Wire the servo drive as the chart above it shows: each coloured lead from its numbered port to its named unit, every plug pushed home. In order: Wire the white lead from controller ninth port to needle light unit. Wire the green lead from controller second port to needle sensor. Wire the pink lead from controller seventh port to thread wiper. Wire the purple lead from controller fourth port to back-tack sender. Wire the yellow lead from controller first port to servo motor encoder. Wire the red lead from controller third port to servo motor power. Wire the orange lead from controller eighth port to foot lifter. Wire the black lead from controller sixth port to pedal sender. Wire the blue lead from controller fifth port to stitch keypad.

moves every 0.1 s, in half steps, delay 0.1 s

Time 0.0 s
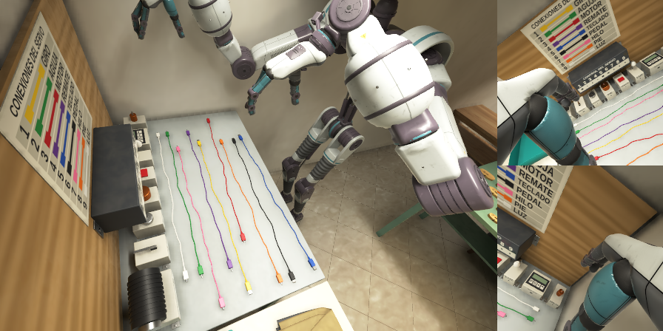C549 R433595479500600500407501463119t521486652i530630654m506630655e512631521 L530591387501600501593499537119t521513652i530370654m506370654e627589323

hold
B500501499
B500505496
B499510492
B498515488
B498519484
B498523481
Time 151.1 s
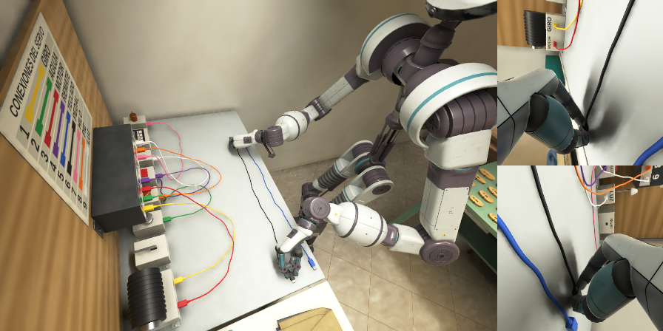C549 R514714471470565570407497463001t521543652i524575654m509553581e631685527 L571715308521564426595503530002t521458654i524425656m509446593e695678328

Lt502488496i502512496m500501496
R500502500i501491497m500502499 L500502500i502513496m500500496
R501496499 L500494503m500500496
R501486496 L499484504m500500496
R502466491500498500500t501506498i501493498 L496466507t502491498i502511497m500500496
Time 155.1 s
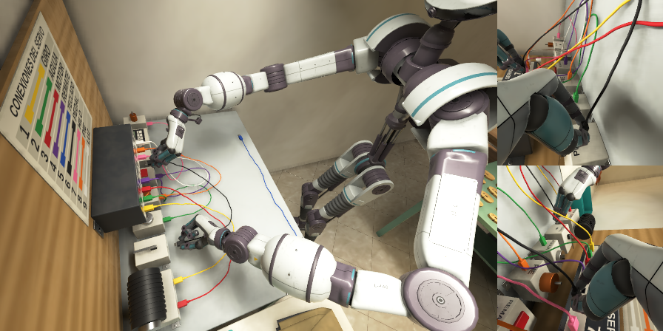C549 R437668388430565470536496407002t521543653i524575655m509555580e550632498 L471704327428564474537504407001t521457653i524427655m509444578e611619273

R493502499t501504499i501496499m500500499 L493506496t502490497i501509497
Ri500497499m500501500 Lt502493498i500505498
Rt500503499 Lt502494499i500504499m500500501
Rm500500501 Lm500500502
Li501506499
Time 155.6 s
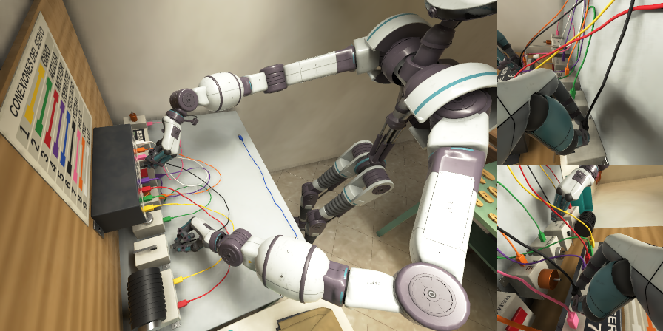C549 R435669387430565470536496407003t522543652i524575654m509556580e549632495 L468706326428565474536504407002t522457653i524425655m509444579e608618274

Lm500500502
R499500499
R496500499501500496500 L497500500
R496498499502498494500 L496500499497500500500
R493498499502498494500 L497500497497498500500
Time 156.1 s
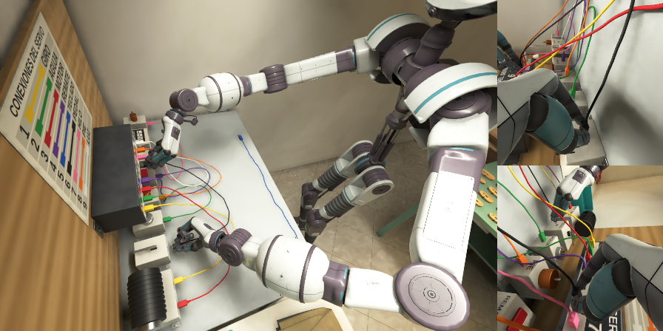C549 R434669387431566470536496407002t521542652i524575654m509555581e548631494 L468706326428565474536504407002t522457653i524425656m509445581e608618274

R493500499502498494500 L497502497497498500500
R490500496 L493500496
R488496495500500497500 L488500495
R490500496 L488502495
R491502498 L491502498t500495498
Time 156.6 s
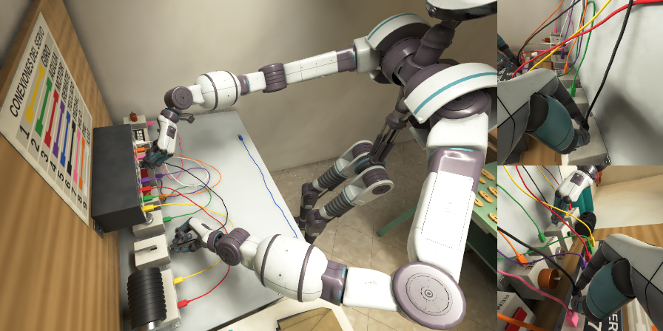C549 R432668386434569470537496407002t521543652i524575654m509555581e547628490 L466706325428564473537502407002t522457653i524425656m509445581e607619275

R493502499t501504499i501495499 Lt499493498i501507498
Rt501505499i501494499m500500499 Lt499492497i501509497m500500499
Rt500504499i500495499 Lt499491497i501510497
Rt500505499i501494499m500500498 Lt500490497i502511497m500500498
Rt500507498i501493498 Lt500489497i502512497
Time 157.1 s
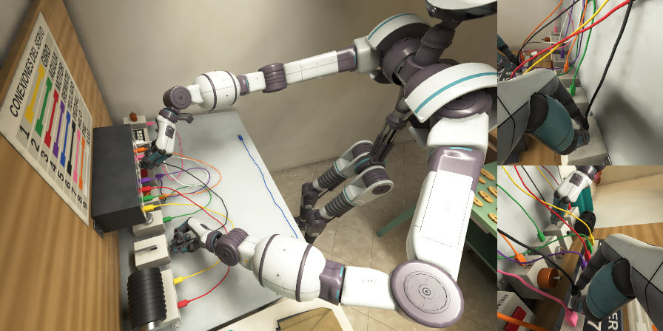C549 R432668386434569470537495407002t522543652i524575654m509555580e546628488 L466706325428564473537502407001t522457653i524426655m509445580e606618275

Rt500508498i501492498 Li502512496
Rt500509498i501491497 Lt501488497
Rt500510497i501490497 Li502512496
R496502499499500499500t501517494i503483494m500500501 L497504497502504504500t502480493i503519493
R493504499494498498500t502523492i504478492 L498506493503508508500t502475490i504525490
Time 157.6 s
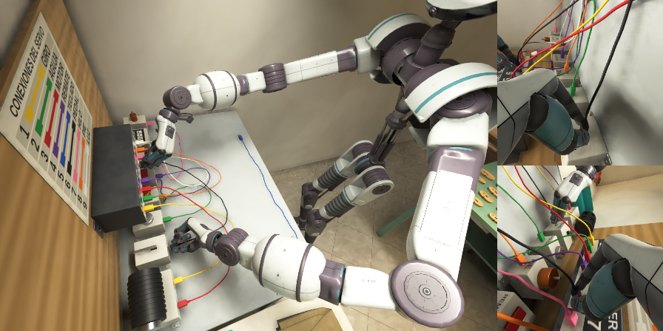C549 R432668386434569470537495407001t522543652i524574654m509555579e546628488 L466706325428564473537502407001t522457653i524426655m509445579e606618275

R492504501494496498500m500501500 L495506490505510510500
R490504499494496498500i504477491 L494504489505508507500t502475491
R487504497 L490504491504504504500
R486508495 L487506491501502501500
R484508494 L483506493
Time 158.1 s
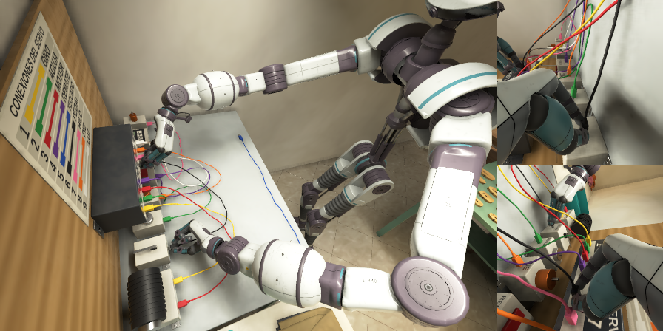C549 R431668386436569466539491408000t522545652i525574654m509556579e546628486 L466706324423560480531508405000t522456653i524426655m509445579e603613275

R483510493 L481506491
R483510493 L478508489
R481510491 L477508487
hold
R483512493
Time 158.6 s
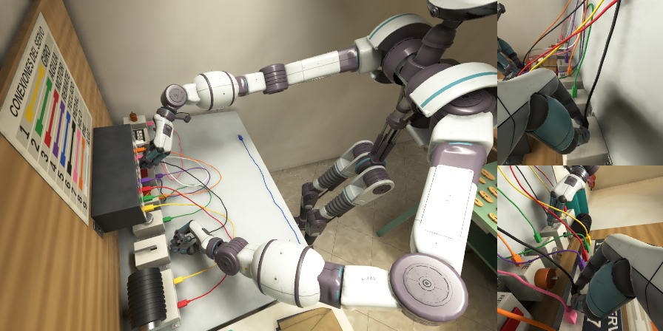C549 R430668386436569466539491408000t523545652i525574654m509556579e546627484 L465706324423560480530508405000t524454652i524425655m509445579e601612275

Lt500478491i505528489
hold
hold
L481508488
Lt499481493i505527490
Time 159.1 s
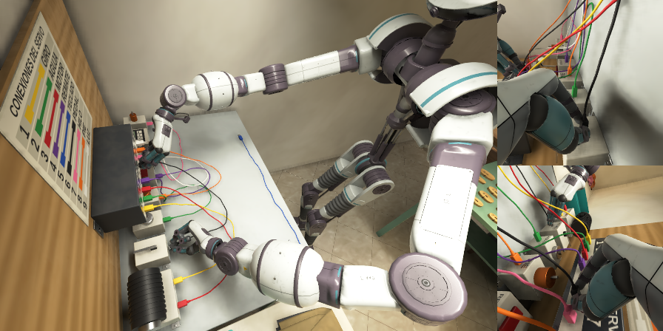C549 R429668386436569466539491408000t522545652i525574654m509556579e545626483 L465706324423560480530508405000t525453652i523423655m509445579e601612275

L487508491t498485495i504524492
L492508491t498487496i504522493
L498508493t497488497i502520494
L503504497t498489496i503519494
L506502500t499489497i502517495
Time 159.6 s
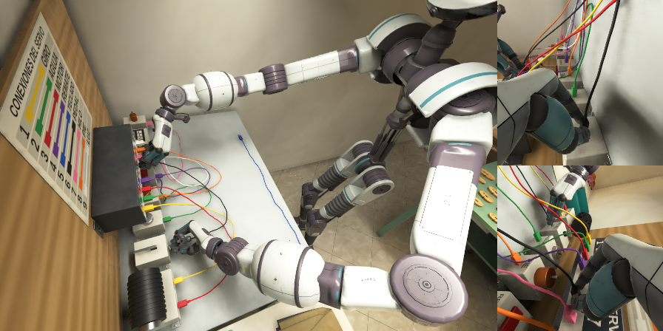C549 R429668386436569466539491408000t523545652i525574654m509556579e546626483 L465706324423560480531508405000t524454652i524424656m509445579e602612275

L509504502t501488496i503515495
L512502505t502492498i501509498m500499499
L510502504t502495499i501506499
Lm500500501
Lt502494498i501506498m500501502
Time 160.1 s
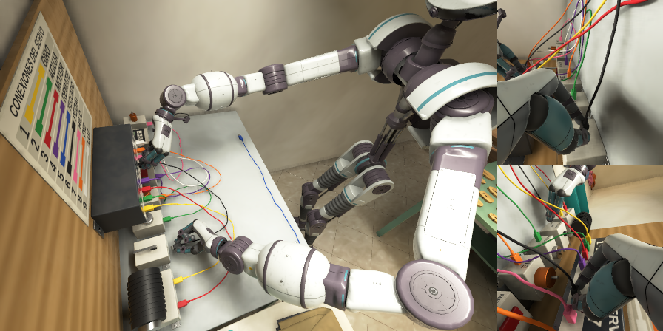C549 R429668386436569466539491408000t522545652i525574654m509556579e546627483 L469706325423560480531508405002t523457653i524425656m509444578e607615274

L496502499
hold
hold
hold
L493504499500502500500
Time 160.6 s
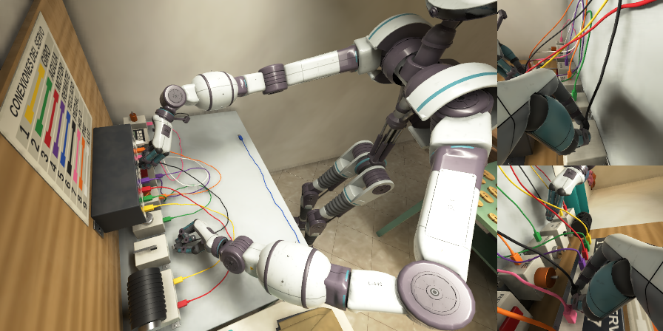C549 R429668386436569466539491408000t523545652i525574654m509556579e546627483 L469706325423560480531508405001t523457653i524425655m509445580e607615273

L489504498500504497500i500505499m500500501
L486504498498504496500
L484502497498504496500t501493498
L487506497500504494500
L483502493i501506498
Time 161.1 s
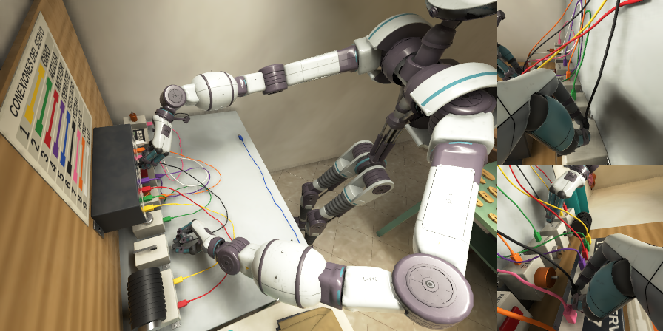C549 R429668386436569466539491408000t523545652i525574654m509556579e546627483 L467706325423561482528506404001t524457653i524424656m509445581e602609274

L484504494
L487504497t501494499
L488504495t501493498i501507498
Lt500492498i501509498m500500499
Lt500491497i501510497m500500498
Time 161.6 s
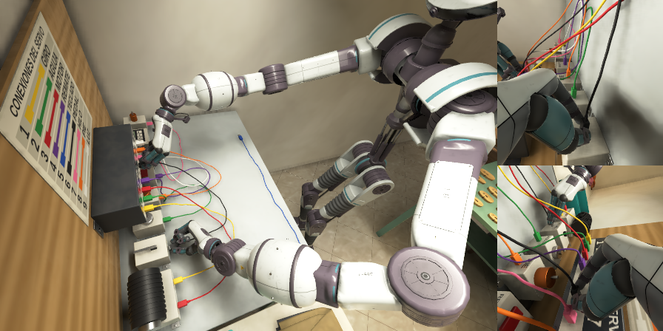C549 R429668386436569466539491408000t523545652i525574654m509556579e546627483 L465706324424562482527506404001t525456653i524424655m509445581e597605275

Lt500490497i502511497
Lt500487496i502515496
L497504497t501482494i503519494
L499504499i503520494
L501506499
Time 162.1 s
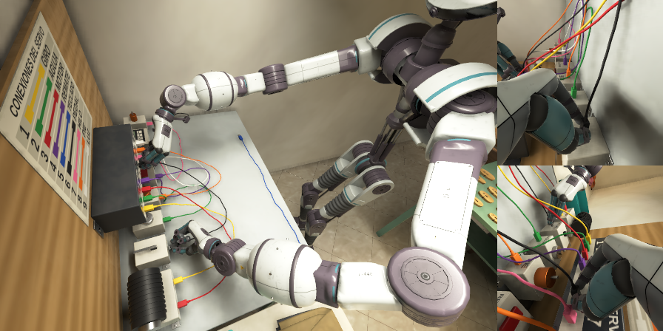C549 R429668386436569466539491408000t523545652i525574654m509556579e546627483 L465706324424562482527506404000t525455653i524425655m509445579e597605275

L503504500t500487496i502514496m500499499
L503504500t500492498i501509498
hold
hold
Lt501491497
hold
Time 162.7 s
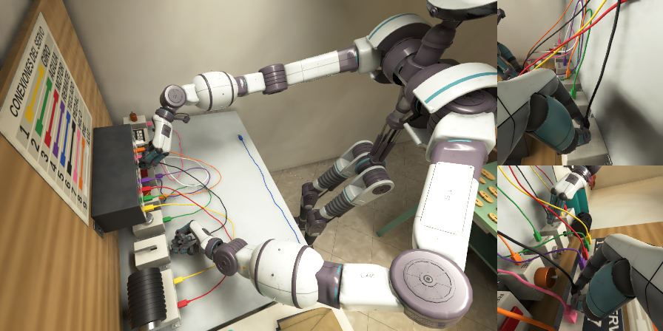C549 R429668386436569466539491408000t523545652i525574654m509556579e546627483 L466706325424562482527506404001t525456653i523424656m509444578e599606275

hold
L494506500
L493508499
hold
hold
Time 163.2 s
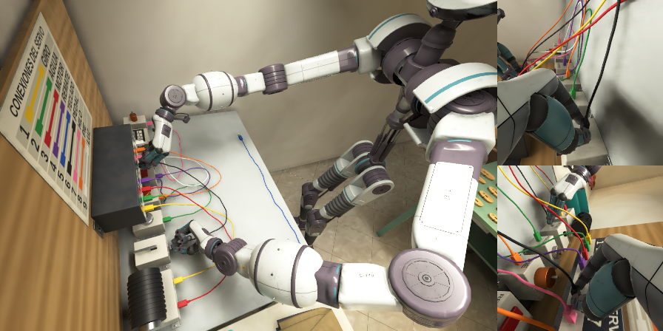C549 R429668386436569466539491408000t523545652i525574654m509556579e546627483 L465706325424562482527506404001t525456653i523424656m509444578e598606275

hold
L497502500501504499500t501490497i501510497
L497502497500510497500t501489497
L496500496501512496500t502487496i502512496
L500502494502512494500t502485495i502514495e460446512
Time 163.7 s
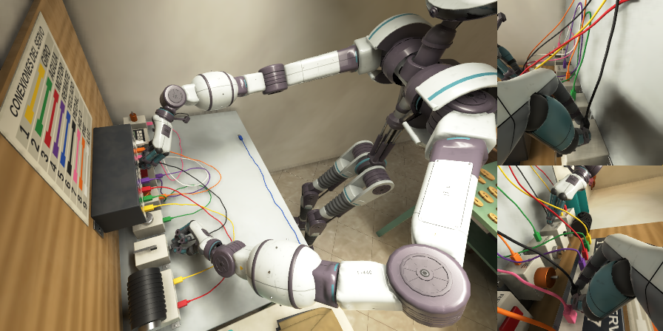C549 R429668386436569466539491408000t523545652i525574654m509556579e546627483 L465706325423563486523506403001t525456653i524425656m509444578e596603275

L500502494502512494500t502487496i502512496
L497500495501512493500t501485495i502514496
Lt501487496i502512497
hold
L497506497t501489497i502511497
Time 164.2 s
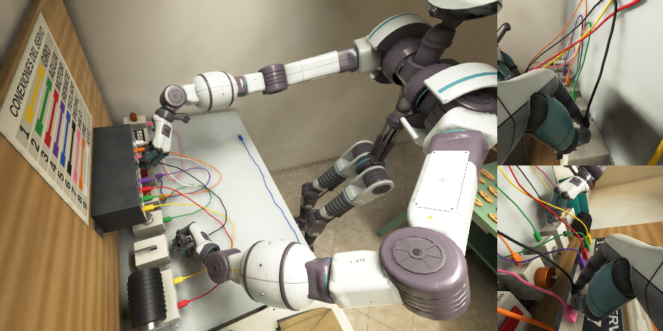C549 R429668386436569466539491408000t523545652i525574654m509556579e546627483 L466705324425566493515506401001t525455653i524424656m509444578e588592278

hold
hold
L497504500t501489496i501511497
hold
hold
L496504499500502500500
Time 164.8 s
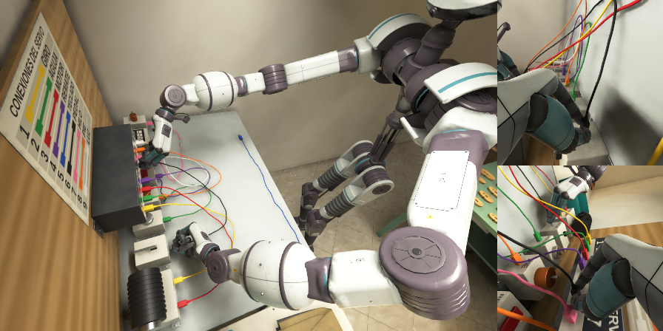C549 R429668386436569466539491408000t523545652i525574654m509556579e546627483 L466705324425566493515506401001t525455653i523424656m509444578e588592278

L496502499499502499500
L494502498
L491502498
L488504495
L487504497
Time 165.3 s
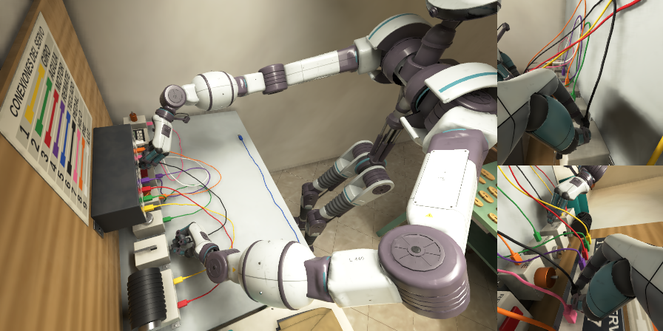C549 R429668386436569466539491408000t523545652i525574654m509556579e546627483 L465705324425566493514505401001t525455653i523424656m509444578e587591279

L490504496
Lt501488496i502512496
Lt500486495i502515495
L493506496t501483494i503517494
Lt501481493i503519494
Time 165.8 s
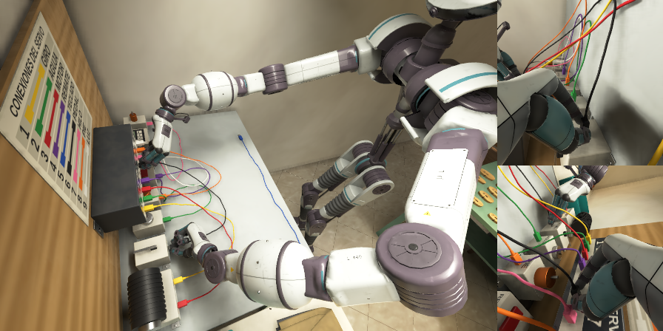C549 R429668386436569466539491408000t523545652i525574654m509556579e546627483 L464705324425566493514506401000t526455652i524424655m509444578e586591279

L493506496497502500500t502477491i504524492
L493508496495504503500t502475490i505525491
L490508496493504505500i505526490
L488510495
L487508494499502501500
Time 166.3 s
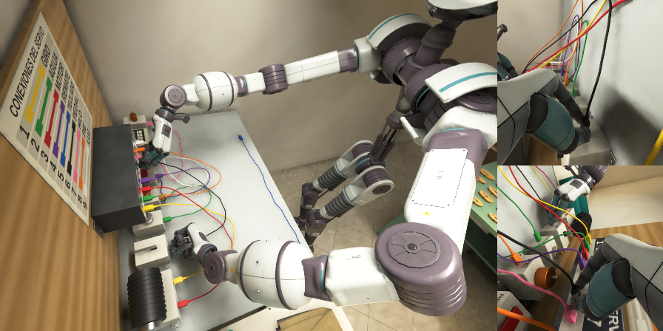C549 R429668386436569466539491408000t523545652i525574654m509556579e546627483 L464705324424565493512503401000t526454652i526424656m509444578e586591280

L484508494
L481508494
L480508493
L478510491
L478510491
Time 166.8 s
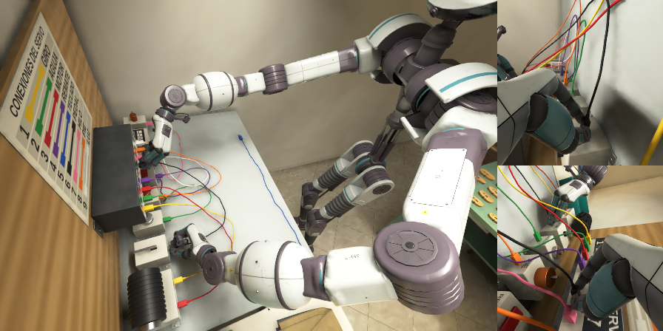C549 R429668386436569466539491408000t523545652i525574654m509556579e546627483 L463705323423564494510503401000t527454652i526424656m509444578e585592280

L478510491t497479492i502529489
L481510494
hold
hold
L480508493
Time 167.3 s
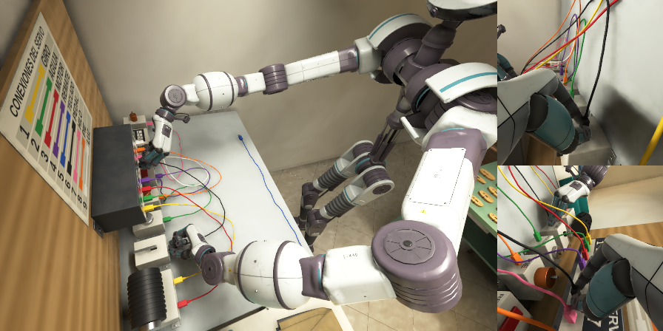C549 R429668386436569466539491408000t523545652i525574654m509556579e545627483 L463705323424564494511503401000t527453652i523424656m509444578e584592281

L478508491501500499500
L478506491504500496500
L478506491504498496500e485500511
L478506491504498496500e489504509
L478508491503500497500e489506509
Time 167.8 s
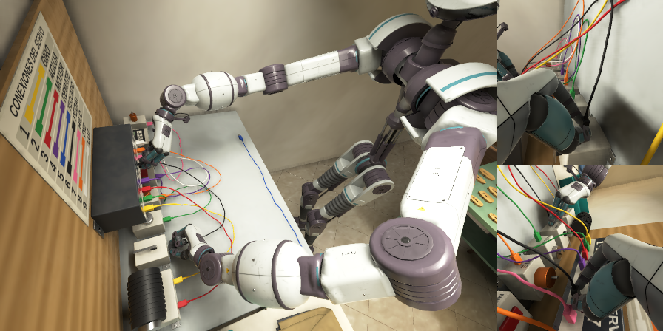C549 R429668386436569466539491408000t523545652i525574654m509556579e545627483 L463705323426567495511505401000t527453652i523424656m509444578e583591281

L478508491e489506509
L478508491500500500500e491506508
Le493506507
hold
hold
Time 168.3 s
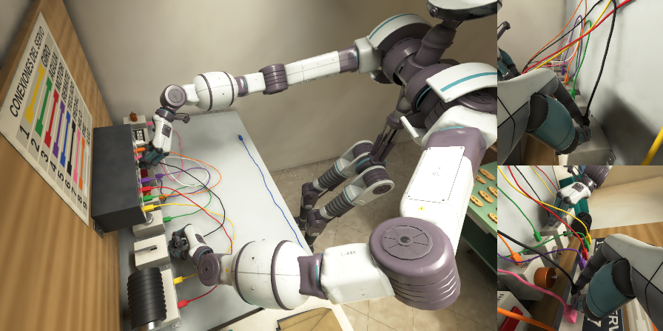C549 R429668386436569466539491408000t523545652i525574654m509556579e545627483 L463705323427568496511506401000t527453652i524424656m509444578e583591282

L487506497t498484495i504522493
L494504500t499495498i501508498
L497506500t500500499i499500500
L497506500t500500499i499499500
L507508504t501500500
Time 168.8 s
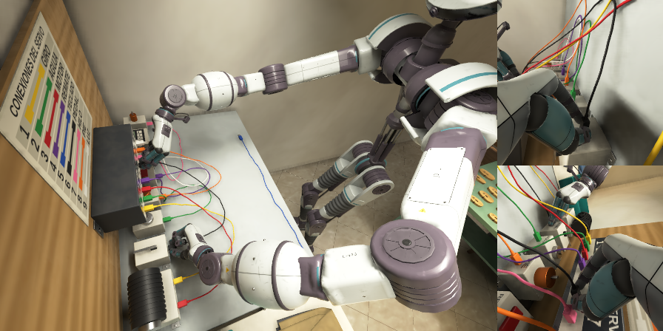C549 R429668386436569466539491408000t523545652i525574654m509556579e546626483 L463705323426568495511505401001t527455652i523422656m509444578e584591281

L519508506t495503501i501507498m499502515
L523508507t495498500i502513497m499502512
L519504506t496495499m500501505
Lt500492498i501509498m500500496
L500502500t502491498
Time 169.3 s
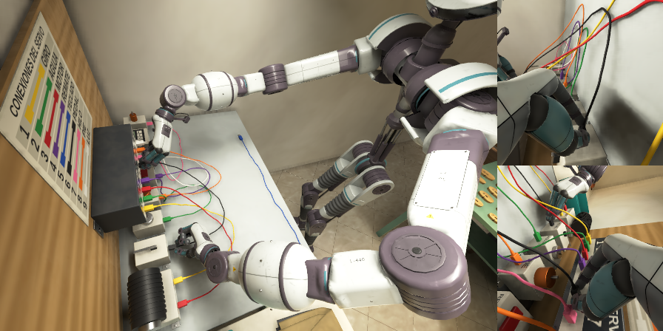C549 R429668386436569466539491408000t523545652i525574654m509556579e546626483 L468706325426568495511505401000t522457653i524429655m509446588e587592278

Lt500494499i501507498m500500496
L493504499m500500496
L490504496i501508498
L486504495t500493498i501509498m500500497
L481504494t500491497i502511496m500499497
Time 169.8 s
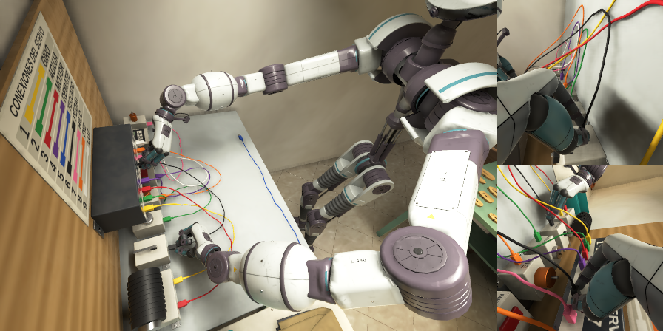C549 R429668386436569466539491408000t523545652i525574654m509556579e546626483 L468706325426568496511505401000t522456653i524429655m509446582e588592278

L477504493t500488497i502513496
L477504490t500487496i502515495m500498498
L477504490t500486495i503517494
Lt500485495i503519493
L478506489
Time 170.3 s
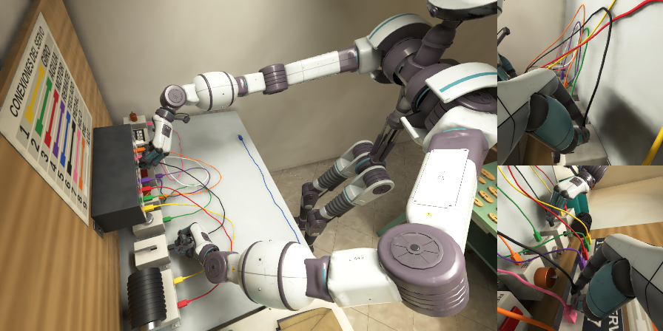C549 R429668386436569466539491408000t523545652i525574654m509556579e546626483 L467706325427568496510506401000t524454652i525429655m509444579e586591279

hold
Li503519493
Rt501516495i502483494
R490508496t500506498i500494498 L484506491t499490497i502513495m500500502
R493508499t500499500i500501500 L487506494t498500499i500502498m500502508
R496508499 L493506496t497507501i499494500m500504510
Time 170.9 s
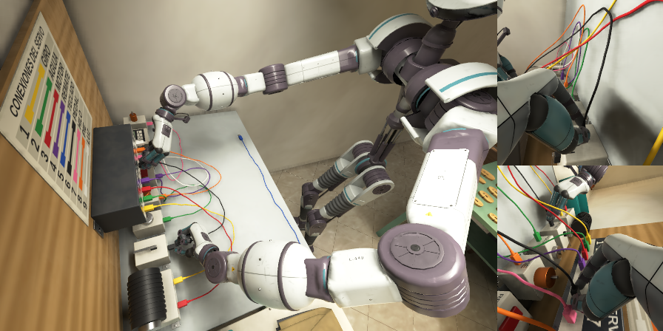C549 R429668386436569466539491408001t523544652i525575654m509556579e546626483 L467705325427568496510506401000t524454652i524428655m509444580e586591279

R499508499t500499500 L497504497t497508501i499494500m500501510
Rt500499500i500499500 L499504499t498508501i499494500
R500506500t500499500 L501502499t499503500i499496500m500498504
R507500504 L510496501m500500503
R519490509i500499499 L523486501t500499500i500500501m500500502
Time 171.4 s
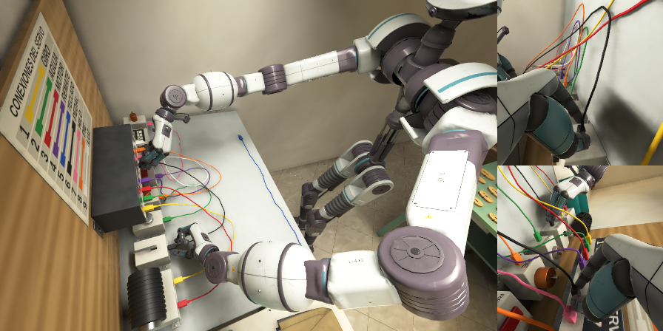C549 R430668386436569466539491408003t522543652i525577655m509556579e546627484 L467706324427568496511505401009t521463653i523421655m509445592e587592278

R538476518e510512565 L539472505i500501500
R553464525499502501500t501499500i500500499e515512583 L556464507500498500500t501502500i500499500
R560466529499508501500t500496500i499503500m500499502 L564466509500490500500
R557474526500512500500t500495501m500499507 L561472509500484500500
R539492519500510500500t499495501i499503501m500498509 L544488504501486499500t500501500
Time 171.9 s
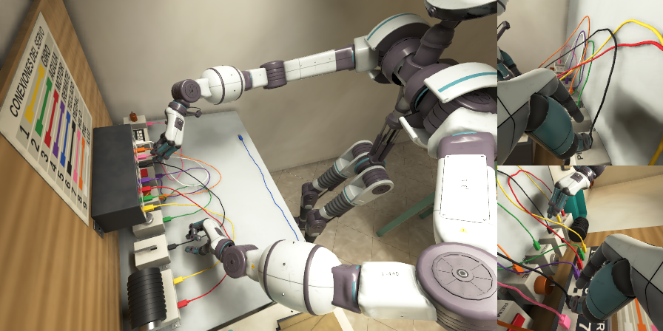C549 R441662391434569469535491407006t522540652i525578654m509556580e549630500 L479699326427568492516505401010t521464653i523420655m509446593e599589271

R519500509500508500500i499502501m499499509 L521496500500490500500
R507502504500506500500m499500507 L508500499500492500500
R506502505500506500500m500500503 L510502504500494500500
R510500509500506500500m500500503 L513498503501494501500
R515498508500506500500 L516494500501492501500
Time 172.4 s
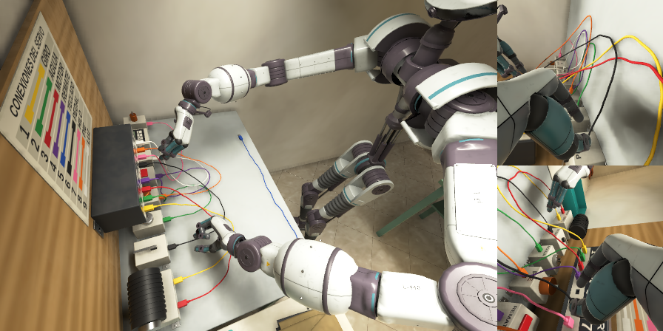C549 R445662394432569474528492404011t522536653i524580655m509554591e552632510 L485698326428568485524505403011t522464653i523420655m509446593e611594266

R513498506500506500500 L516496500500492500500
R510500506500506500500 L512498505500492500500e538544496
R507502507500506500500 L510500501499492501500e542550497
R512504508500508500500e505500518 L514500499499492501500e544550499
R515504510500508500500 L517496499499490501500e544546499
